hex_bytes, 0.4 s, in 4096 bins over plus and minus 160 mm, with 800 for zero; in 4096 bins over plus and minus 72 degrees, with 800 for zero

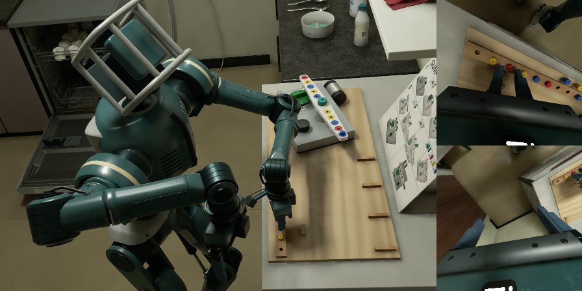R -88 897 672, 0 100 0, 36 0 93, 110. L 26 1183 977, 0 100 0, -16 0 99, 23. Base. Camera 1236, -9 66 74, 99 13 0

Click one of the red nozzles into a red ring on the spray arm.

80080080080080080000080880789980B7F7800CA6800800800
